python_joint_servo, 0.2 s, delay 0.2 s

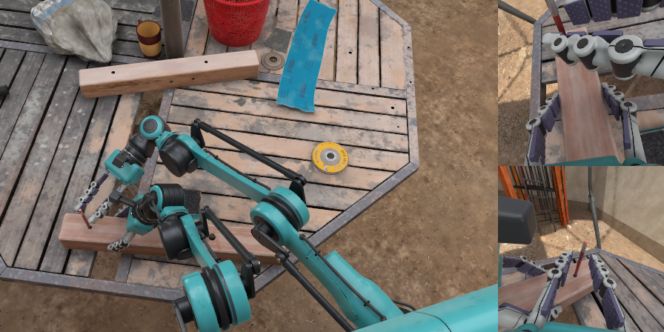R joints -8 77 109 70 94 -93, 729 163 140, -20 92 -34, 98 21 2, 34. L joints -16 45 137 -32 76 69, 680 129 57, 38 43 -82, 75 -67 0, 74. Torso joints 60. Camera 77 251 1307, 38 -36 -85, -62 -79 5
right.servo_j([-0.142, 1.341, 1.903, 1.223, 1.633, -1.615])
right.gripper.move(0.034)
left.servo_j([-0.281, 0.779, 2.392, -0.564, 1.318, 1.198])
left.gripper.move(0.074)
torso.move(0.060)

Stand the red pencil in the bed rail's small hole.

right.servo_j([-0.141, 1.337, 1.894, 1.223, 1.634, -1.615])
left.servo_j([-0.280, 0.778, 2.395, -0.562, 1.314, 1.189])
left.gripper.move(0.104)
